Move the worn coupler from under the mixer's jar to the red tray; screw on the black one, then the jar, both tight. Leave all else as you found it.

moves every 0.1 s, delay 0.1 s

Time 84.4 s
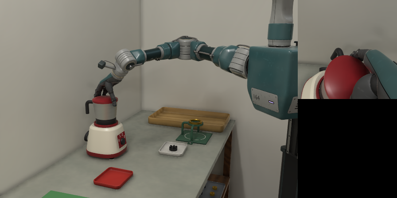C513 R450581589488599491435499576096t500493622i523617618m503614621r483608618l470619591e543526619

R519470473498500501500
R526480460499500501500
R531491451
R533497447e489490491
R534498447e486488488
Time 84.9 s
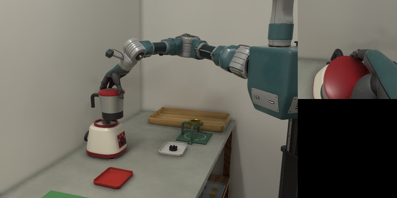C513 R461570573486598489435500576096t500493621i523617619m504614621r483608618l470619591e543524619

R534498447e482488484
R534498447e479487480
R534498447e477484475
R534499447e475482470
R534498447
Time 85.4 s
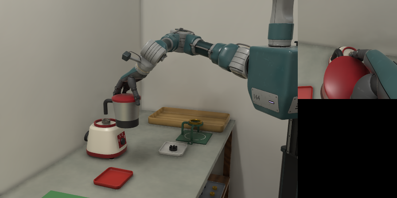C513 R479570545486598489436500576096t500493621i523617619m504614621r483608618l470619591e532516608

R534498447
R534499447e475482453
R533502448e479476446
R532512451e482479443
R528525457e485487442
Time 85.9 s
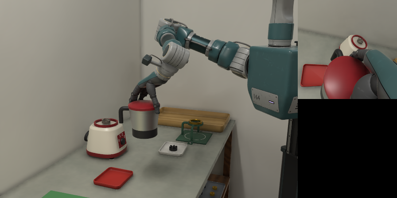C513 R497571518487598489435500576096t500493621i523617619m504614621r483608618l470619591e519506583

R520538470e485504454
R512546483e485521468
R507547492e487527478
R504544496e490526482
R503538497e491529489
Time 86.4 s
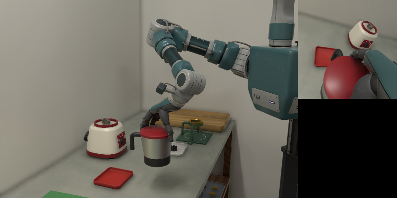C513 R506592504487599489436500576096t499493621i523617619m504614621r483608618l470619591e511510560

R504534497e492530493
R503530497
R502526498500500501500
R502520499
R502515499
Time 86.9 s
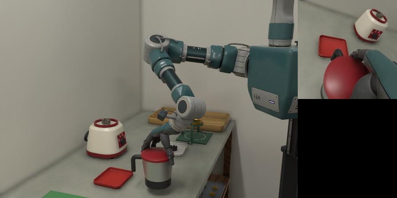C513 R507611502487598489436500577096t499493621i523617619m504614621r483608618l470619591e507523554

R502511500
R501507500
hold
R501500499
hold
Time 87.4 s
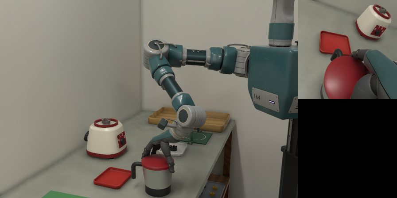C513 R507617503486598489436500577096t499493621i523617619m504614621r483608618l470619591e507527553

hold
R501501499500498500500t500517503i499494502m500494501r500494502l500501499
R501501499500497500500t501500500i500500501m500500501r500500501l500501500
R501500499500497500500t500499499i500501499m500501499r500501500l500501499
Rt500499499i500501499m500501499r500501500
R501500499500498500500t498498499i500502498m500502498r500502500l500502497
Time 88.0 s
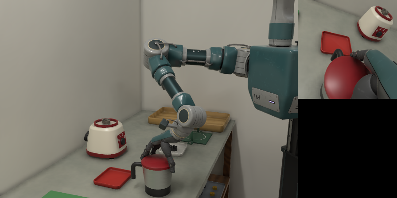C513 R507617503486598488433500574096t499491620i523620618m503615621r482610618l469620590e507527553

R502499499500497500500t502497500i500503497m500503498r500503500l500502497
R502491499t507490496i500505495m500505496r502506498
R501482499t509489496i499503495m501503497r502506497l500503497
R501475500t509490496i499503496r502508494l501501499
R502474500t509493498i499498500r503506496l501500500
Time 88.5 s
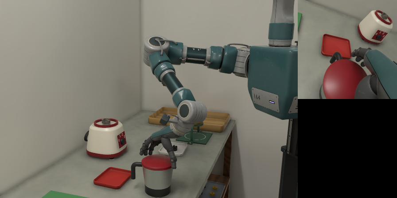C513 R507612502487598488431499573096t506480616i522623614m504620616r484617616l470621589e507524554

R502483499i499497502r503503498l502497503
R501494499t504498499l501497503
Rl501497503
Rt501499500
hold
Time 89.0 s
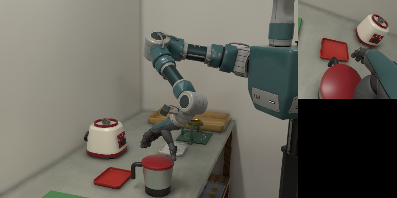C513 R507606502487598488431500572096t514474615i521620615m504620616r487621613l471618592e508520556

hold
hold
R500500500
hold
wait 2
R494493510500505499500t500504503i500494504m500496504r500494504l500495505
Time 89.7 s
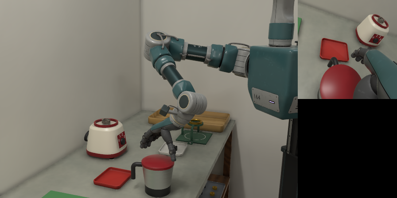C513 R507606503487598488431500573096t515473615i521620615m504620616r487621613l472617593e508520556

R486485523501510498500t500511506i500489507m500490507r500488507l500489508
R479479535502514497500t500512506i500488507m500488507r500488508l500489508
R476477540503517497500i500488506m500487505r500488505l500490507
R474477543502519497500t501504502i500489504m500488502r500488502l501491506e514488537
R473480544502520497500t501504502i500490502m500490501r500488500e515490535
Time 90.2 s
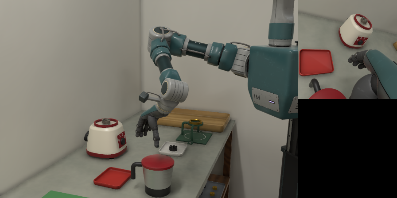C513 R497597519489599493450500587096t515486622i521605624m504605625r488605622l471603603e511515571

R472485546502521497500t500509503i500491501m500489501r500488500l501495503
R472489546502523497500t500510502i500489500m500487500r500488500l500492503
R472494547501524498500t500509501i500488500m500488500r500488500l500491504
R472498546501525498500t500509500i500488500m500488500r500488500l500489502
R472500547501525499500t500511500i500489500m500490500r500495500l500490500
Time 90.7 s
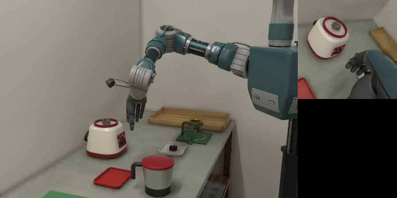C513 R480591544494600498490501599074t515498625i521587625m504586625r488585621l473589609e518514587

R472501546501525499500t500511500i500495500m500495500r500495500l500497499e503506508
R472501547500525499500t500511500i500496500m500497500l500497500
R472500546500525499500t500501500i500499500m500499500
R472500547500525499500t500506500i500494500m500496500l500498500
R473500546500524499500t500501500i500499500m500499500
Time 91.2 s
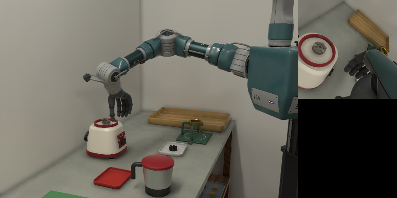C513 R464592570497600500537501593053t515510625i521578625m504578625r488578621l473580609e520518592

R475499542500522499500t500505500
R478499537500520500500t500507499i500498499m500499499
R483499529500516500500t500503500i500501500m500501500
R488499521500511500500
R495499511501506501500
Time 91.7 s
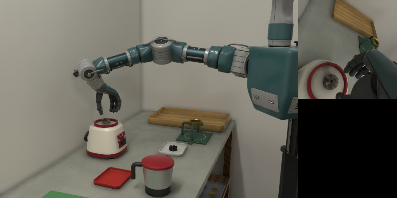C513 R451592590500600499568501573044t515517624i521576625m504577625r488578621l473580609e514525585

R500499503501502501500
hold
hold
hold
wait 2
R503498498
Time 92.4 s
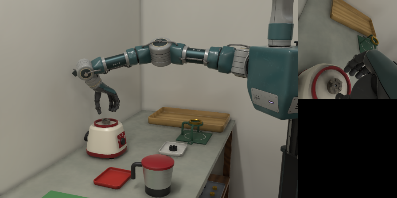C513 R450592592500600500570501571046t515516625i521577625m504578625r488578621l473580609e513527582

hold
hold
hold
R502507500t500503500i500498500m500499500r500498500l500499500
R502515500t500507499i500496500m500498500
R501518500t500501500i500499500m500499500r500499500
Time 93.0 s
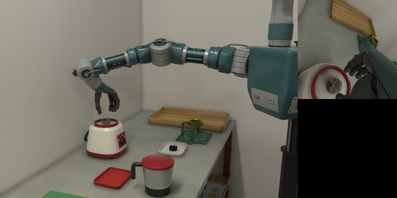C513 R450593591500600500570501571045t515517625i521577625m504577625r488578621l473580609e513528582

R501516500t500498500
R502514500
R503512500501500500500
R503509499
R502506499500500500500
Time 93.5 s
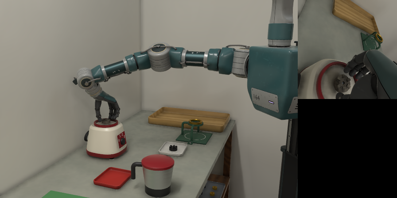C513 R450602592500600500570500571044t515518624i521576625m504576625r488577622l473579609e512533580

R502503499
hold
hold
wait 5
Rt500506500i500494500m500495500r500495500l500494500
Rt500511500i500488500m500489500r500489500l500489500
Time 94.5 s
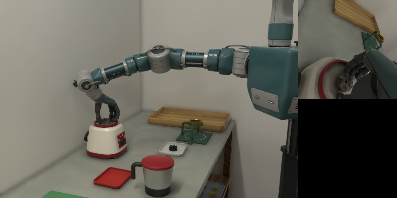C513 R450604592500600500570500571043t515518624i521576625m504576625r488577622l473579609e512534580

R502498500500498500500t500512500i500488500m500488500r500488500l500488500
R502499499500495500500t500501499i500498499m500501499r500495500l500496500
R502499499500489500500t501514496i500493497m500501498
R502499499500483500500t502526491i500487495m500497497
R502499500500474500500t502530489i500483495m500494498
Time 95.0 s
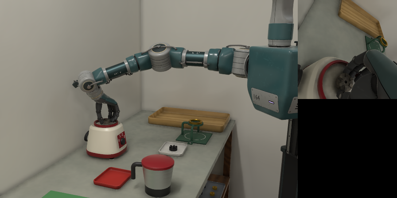C513 R450604592500600500562500579031t516524624i521571625m504570624r488566622l473569609e513533582

R502499500500463500500t500528490i499482495
R503499500499455500500t498528490i499480494m501492498r500499500l500498500e523494538
R502499501499451500500
R502499500499450500500e528503539
R502499500500450500500
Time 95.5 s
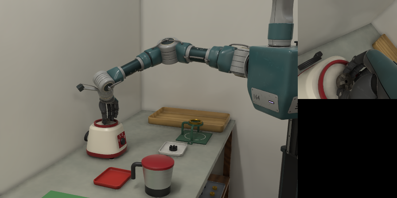C513 R450604592500600500490500600029t517526624i521571625m504569624r488566622l472567609e522527599

R502500500500450500500
R502500500500451500500
R502500500499451499500
R502500500499450499500
R502500500499453500500
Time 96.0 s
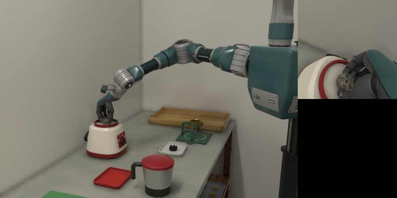C513 R450604592501600500415501552029t516526624i522571625m504570624r488566622l472567609e539530617

R502500500499458500500
R501500500499464500500
R501500500499472500500
R501500500499482500500
R501500500499491500500
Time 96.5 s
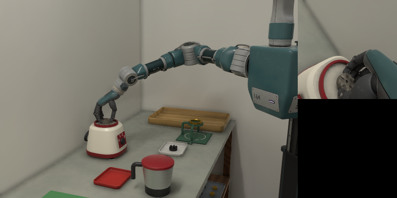C513 R450604592500600500401500488029t515526624i521570625m504570624r488566622l472567609e549533623

hold
R501500499500500500500
hold
hold
R501500499500503500500t501518495i499488498m500495499
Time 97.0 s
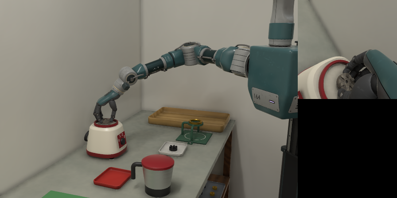C513 R450604592500600500401500483029t515526624i522570625m504570624r488566622l472567609e549533624

R501500499500505500500t500503500i500498500m500499500
R501500499500511499500t500499500i500501500m500501500r500501500l500501500
R501500499500518499500t500499500i500502500m500502500r500502500l500502500
R502500499501528500500t501499500i500502500m500502500r500503500l500503500
R501499499501537500500t501499500i500502500m500503500r500503500l500503500
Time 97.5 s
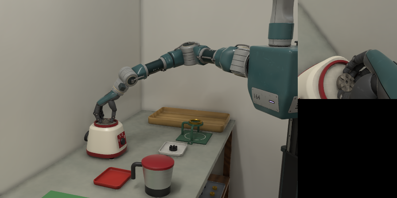C513 R450604592501600500400501505034t514523624i522573625m504572625r488567622l472568609e549533623

R501498499501545501500t501491500i500507500m500507500r500510500l500510500
R501498499501549501500t500492500m500507500r500510500l500510500
R501499499501551501500i499504500m500504501r500508500l500508500
R500498499501551500500i499500500m500500501
R501498499501551500500
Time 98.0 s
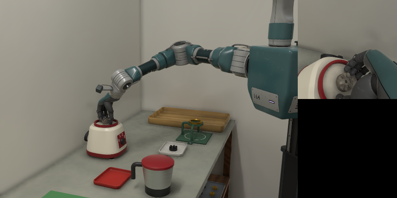C513 R450604592500600500439500579049t515515624i521579625m504579625r488578622l472580609e537531615

R502498499501551500500e465499463
R502499499501551500500
R501498499501551500500
R502498499500548500500e473508460
R502498499500544500500
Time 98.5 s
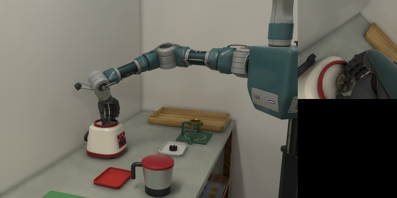C513 R450604592500600500529500596049t515515624i521579625m504578626r488579622l472580609e520533596

R502498499500535500500
R502499499500524500500
R502499499501513500500
hold
R503499499500500500500
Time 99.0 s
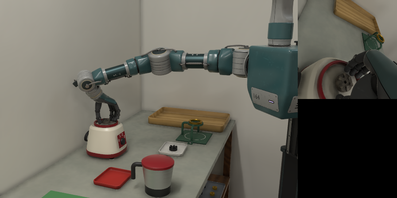C513 R450604592500600500570500572049t515515624i521579625m504578626r488579622l472580609e513537582

hold
hold
Rt500502500i500498500m500498500r500498500l500499500
R501499499500498500500t500508500i500493500m500492500r500493500l500493500
R502499499500496500500t500512500i500488500m500487500r500488500l500488500
R502499500500491500500t500512500i500488500m500487500r500488500l500489500
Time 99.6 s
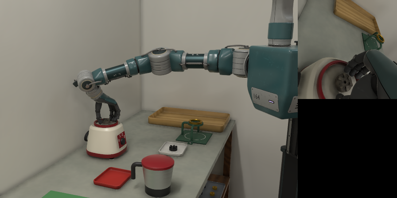C513 R450604592500600500569500573043t515517624i521576625m504575626r488576622l472578609e513537582

R502499500500485500500t500507500i500498500m500494499r500495500l500495500
R502499499500473500500t501504499i500498499m501500499r500496500l500497500
R501500499500461500500t501511497i500495498m501499498r500498500
R502500500499453500500t501511497i500493498m501497498
R502500500499451500500t501512497i500492498m500495498
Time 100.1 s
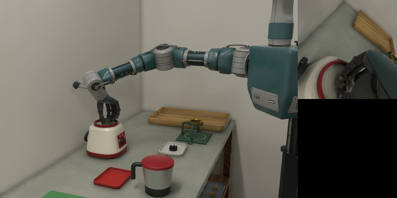C513 R450603592500600500534500594032t515523624i521571626m504569626r488564622l472567609e518532592

R501499500500450500500t501513497i500491498
R501499499500450500500t501514497
R501500499499450500500
R502500498499449499500
R502500498499449499500
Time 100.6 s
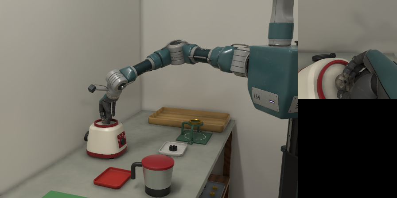C513 R450603592500600500444500583031t515523624i521570625m504568625r488564622l472567609e534530612

R502500498499450500500
R502500498499454500500
R502500498499458500500
R502500498499466500500
R502500498499475500500
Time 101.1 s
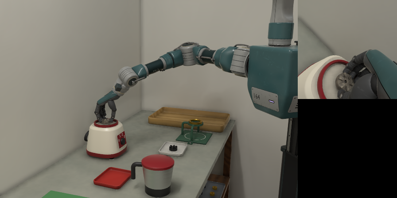C513 R450603592500600501400500508031t514524624i521571625m503569625r488564622l472567609e548533623

R502500498499485500500
hold
hold
Rt503513497
R502500498500502499500t501506499i500496500m500498500
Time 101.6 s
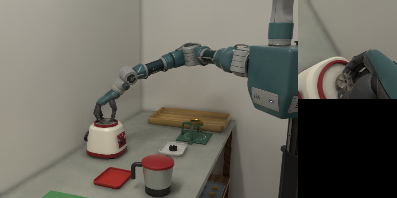C513 R450603592499600500401499483031t514524624i521571625m503569625r488564622l472567609e550534624

R502500498500505499500t500499500i500501500m500501500
R502500498500511499500r500501500l500501500
R502500498500518499500t501499500i500502500m500501500r500502500l500502500
R502500498500529499500t501498500i500502500m500502500r500503500l500503500
R501500499500538500500t500496500i500503500m500503500r500504500l500504500
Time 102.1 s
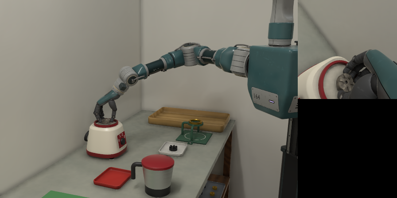C513 R450603592500600500400500504035t514523624i522573625m503572626r488565622l472568609e549534624

R501500499501545501500t500493500i500507500m500507499r500510500l500512500
R500499500501549501500t501494500i500505500m501506499r500511500e470494479
R500499499501551500500i499502500m501504500r500509500l501508500
R500498500501551500500
R501499500501551500500m500499500
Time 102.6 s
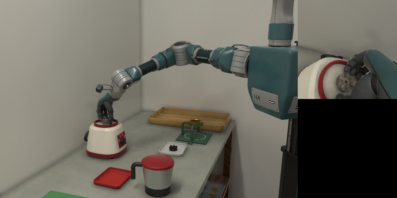C513 R450604592500600499439500579049t515515624i521579625m504579625r488578622l472581610e537532615

R501499500501551500500m500499500
R502499499501551499500e465502459
R502499498500551499500
R501498498500549500500
R502499499500544500500
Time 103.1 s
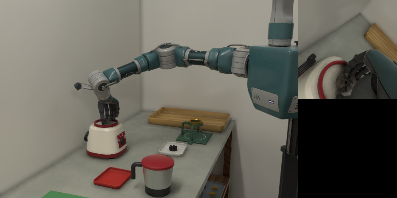C513 R450604592500600500528500596048t515515624i521578625m504578625r488579622l473581610e520533596

R502499499500534500500
R502499499500524500500
R502499498501513500500
hold
R503499499500501500500
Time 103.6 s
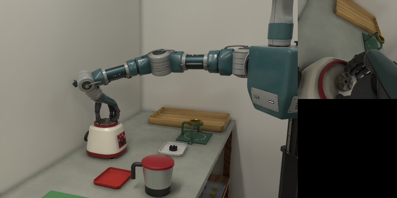C513 R450604592500600500569500572048t515515624i521578625m504578625r488579622l473581610e513538582

hold
R502499500t500502500i500498500m500498500r500498500
R501499499500498500500t500507500i500493500m500493500r500492500l500495500
R502499499500496500500t500512500i500488500m500488500r500488500l500490500
R502498499500490500500t500511500i500488500m500488500r500487500l500490500
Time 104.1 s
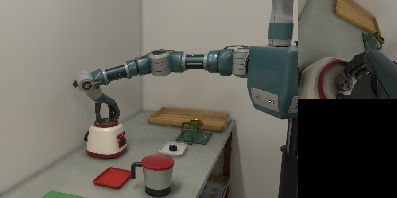C513 R450604592500600500568500573040t515519624i521574626m504574625r488574622l473578610e513538582

R502498500500484500500t500510500i500500499m500495500r500494500l500490499
R501499499500473500500t500503499i500496499m500500499r500497500
R501499500500461500500t501509497i500493498m500499498l500497500e516487528
R501499500499454500500t501509497i500491498m500497498
R501499500499451500500t501511497i500491498m500496498
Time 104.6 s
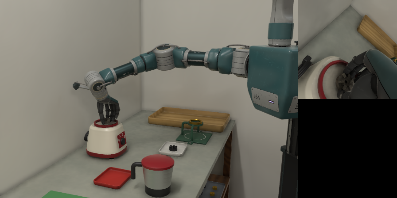C513 R450604592500600500525500597032t515524624i521571626m504570625r488564622l473566609e518533592

R501499499499450500500t501513497i500491498
R501499499499449500500t502514497
R501499499499449500500t502515496i500491498m501496499l500499500
R501499499499450500500t502515497r500499500
R501499499499450500500
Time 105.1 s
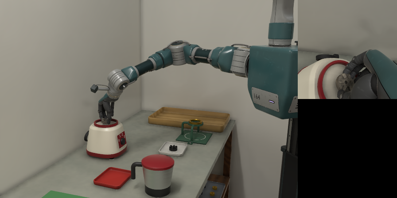C513 R450604592500600500436500577031t515524624i521570625m504569625r488564622l473566609e534531612

R501499499499450500500
R501499499499454500500
R501500499499460501500
R501500499499467501500
R501499499500474500500
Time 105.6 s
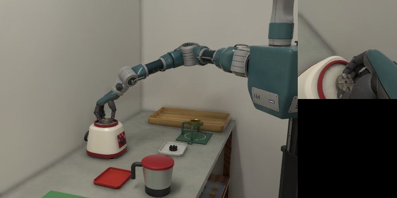C513 R450603592500600499400500504031t515523624i521570625m504569625r488563622l473566609e548534623

R501499499500483500500
hold
hold
hold
R501500499500502500500t501508499i500496500m500498500
R501500499500505500500t501500500i500499500m500499500
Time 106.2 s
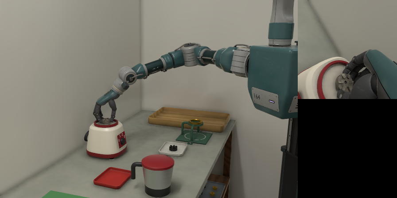C513 R450603592500600499401500483031t515523624i521569625m504568625r488563622l473566609e549534624

R502500498501511500500t500499500i500501500m500501500r500501500l500501500
R502500498501517499500t500499500i500502500m500502500r500502500l500502500
R502500499500527499500t500499500i500503500m500503500r500503500l500503500
R502499499501536500500t501498500i500503500m500503500r500504500l500504500
R502499499501543501500t500494500i500506500m500507500r500510500l500511500
